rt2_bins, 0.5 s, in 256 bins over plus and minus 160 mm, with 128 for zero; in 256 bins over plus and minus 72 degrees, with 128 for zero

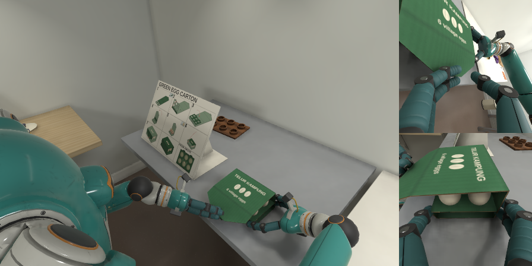R 544 -229 26, 5 86 -51, 100 -2 6, 108, tips 0 -64 146, 12 60 148, -12 61 147. L 412 -150 72, 61 -71 -35, -23 -58 78, 16, tips 0 18 146, 12 -15 146, -12 -17 146. Base. Camera 89 -478 644, 54 65 -54, 74 -67 -6

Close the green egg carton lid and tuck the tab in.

0 128 128 128 128 128 128 66 128 128 128 128 128 128 128 128 128 129 128 111 153 103 115 217 128 128 128 128 126 129 128 128 128 128 128 128
